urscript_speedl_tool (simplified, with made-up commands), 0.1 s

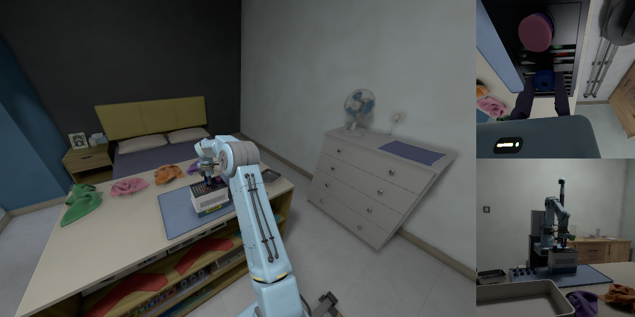R -152 531 670, 0 100 0, 63 0 -78, 31. Base. Camera 728, 0 50 86, 100 0 0

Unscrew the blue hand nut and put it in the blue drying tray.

speedl(in_tool([0.034, 0.003, -0.001, -0.04, -0.05, -1.89]), a=5)
rq_move(251)
set_base([0.000, 0.000, 0.00])
